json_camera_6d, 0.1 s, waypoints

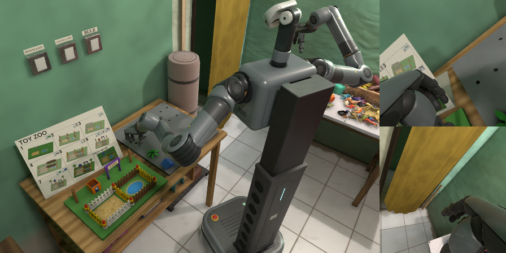R 598 -447 1544, -2 77 64, -9 -64 76, 96, tips 17 -13 122, 29 106 123, 6 107 125, -18 107 121. L -272 76 1400, -7 78 63, 81 41 -41, 33, tips 17 -22 124, 26 -72 125, 6 -72 125, -13 -40 67. Base. Camera 1107, 3 -77 -64
{"right": {"position": [0.598, -0.447, 1.544], "rotation": [-0.996, 0.039, -0.081, -0.087, -0.639, 0.765], "gripper": 0.096, "thumb": [0.017, -0.013, 0.122], "index": [0.029, 0.106, 0.123], "middle": [0.006, 0.107, 0.125], "ring": [-0.018, 0.107, 0.121]}, "left": {"position": [-0.272, 0.076, 1.400], "rotation": [0.576, -0.482, 0.661, 0.815, 0.406, -0.414], "gripper": 0.033, "thumb": [0.017, -0.022, 0.124], "index": [0.026, -0.072, 0.125], "middle": [0.006, -0.072, 0.125], "ring": [-0.013, -0.040, 0.067]}, "base": [0.000, 0.000, 0.000]}

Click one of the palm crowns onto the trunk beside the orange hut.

{"right": {"position": [0.598, -0.447, 1.545], "rotation": [-0.995, 0.040, -0.092, -0.096, -0.636, 0.766], "gripper": 0.096, "thumb": [0.017, -0.013, 0.122], "index": [0.029, 0.106, 0.124], "middle": [0.006, 0.107, 0.125], "ring": [-0.018, 0.107, 0.121]}, "left": {"position": [-0.230, 0.061, 1.421], "rotation": [0.518, -0.515, 0.682, 0.853, 0.366, -0.372], "gripper": 0.033, "thumb": [0.017, -0.022, 0.124], "index": [0.025, -0.071, 0.125], "middle": [0.006, -0.072, 0.125], "ring": [-0.013, -0.040, 0.065]}, "base": [0.000, 0.000, 0.000]}
